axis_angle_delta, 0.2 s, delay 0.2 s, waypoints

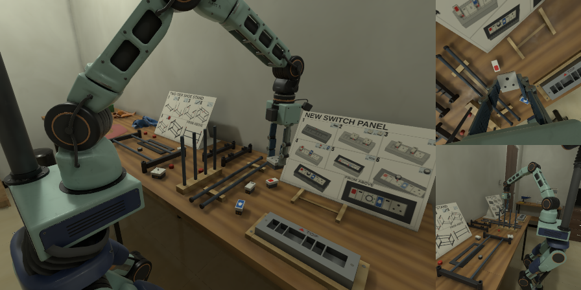R 500 -271 152, 0 0 -100, -42 -91 0, 45. Base. Camera -124 -544 445, 71 61 -36, 65 -76 1

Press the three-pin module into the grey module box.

position: -7.3 -9.0 0.3; rotation: 0.01 0.00 1.00 5.5; gripper: 3.4
base: 0.0 0.0 0.0
